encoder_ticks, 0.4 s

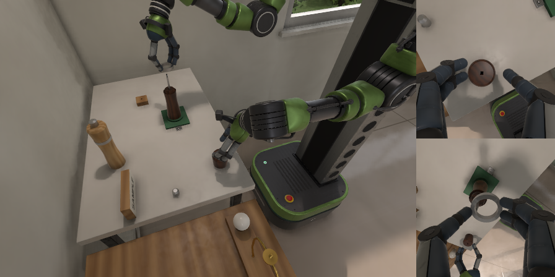R joints 1 27 94 23 -88 147, 655 -183 230, 0 0 -100, -79 -62 0, 42, tips 0 -30 145, 12 29 146, -12 30 147. L joints 3 7 91 49 -98 51, 566 121 78, 42 -27 -86, -53 -85 0, 55, tips 0 36 145, 12 -36 147, -12 -36 147. Torso joints 669. Base. Camera 724 511 564, -20 -66 -73, -95 32 -3
2054,2352,3116,2315,1052,3724,42,0,-30,145,12,29,146,-12,30,147,2078,2125,3085,2607,933,2632,55,0,36,145,12,-36,147,-12,-36,147,669,0,0,2048

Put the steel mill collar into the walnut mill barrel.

2022,2340,3047,2303,1139,3719,28,0,-19,143,12,21,145,-12,21,145,2078,2125,3085,2605,932,2634,55,0,37,145,12,-36,147,-12,-36,147,669,0,0,2048
